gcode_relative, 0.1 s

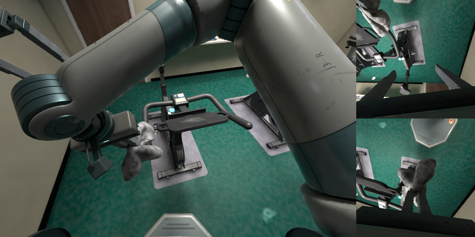R 355 149 1149, 35 -9 -93, -27 95 -19, 10. L 509 398 1325, 45 -12 -88, -18 96 -22, 128. Base. Head 0 47. Camera 135 5 1511, 68 0 -73, 0 -100 0

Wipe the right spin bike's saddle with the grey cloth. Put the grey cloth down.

T1 G91 G1 X7.8 Y-13.8 Z13.0 A1.1 B-0.2 C0.6 S5.6
